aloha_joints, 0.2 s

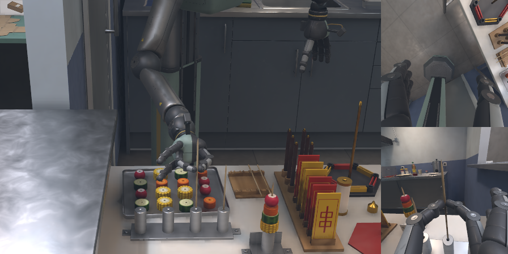R joints -11 24 25 78 20 2 118, 494 -751 183, 71 -71 1, -71 -71 0, 0, tips 0 -9 145, 23 91 138, 0 9 147, -23 91 138. L joints 113 -2 -115 93 -63 21 -85, 481 -61 280, 0 0 -100, 0 -100 0, 126, tips 0 76 145, 23 -74 147, 0 -74 147, -23 -74 147. Torso joints 839. Base. Camera 1195 -1807 855, -52 75 -41, 82 57 2
[1.967, -0.027, -2.014, 1.627, -1.094, 0.371, -1.488, 1.00, 0.000, 0.076, 0.145, 0.023, -0.074, 0.147, 0.000, -0.074, 0.147, -0.023, -0.074, 0.147, -0.188, 0.420, 0.435, 1.369, 0.356, 0.031, 2.068, 0.00, 0.000, -0.009, 0.145, 0.023, 0.091, 0.138, 0.000, 0.009, 0.147, -0.023, 0.091, 0.138, 0.839, 0.000, 0.000, 0.000]

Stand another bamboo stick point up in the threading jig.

[1.967, -0.027, -2.014, 1.627, -1.095, 0.370, -1.487, 1.00, 0.000, 0.076, 0.145, 0.023, -0.074, 0.147, 0.000, -0.074, 0.147, -0.023, -0.074, 0.147, -0.184, 0.420, 0.433, 1.353, 0.352, 0.041, 2.070, 0.00, 0.000, -0.004, 0.144, 0.023, 0.091, 0.138, 0.000, 0.002, 0.144, -0.023, 0.091, 0.138, 0.839, 0.000, 0.000, 0.000]
